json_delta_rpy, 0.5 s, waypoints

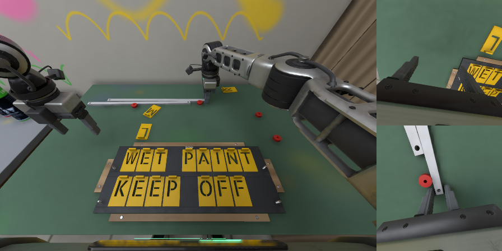R 607 -87 15, 0 0 -100, 100 0 0, 25. L 351 327 100, 0 0 -100, -2 -100 0, 90. Base. Head 0 50. Camera 117 0 396, 65 0 -76, 0 -100 0

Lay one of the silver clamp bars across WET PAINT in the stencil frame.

{"right": {"position": {"x": 1.6, "y": -22.1, "z": -1.2}, "rotation": {"roll": 0.0, "pitch": -0.1, "yaw": 0.0}, "grip": 0.00}, "left": {"position": {"x": 0.0, "y": 0.0, "z": 0.1}}, "base": {"forward": 0.1, "left": 0.0, "turn_left": 0.0}}
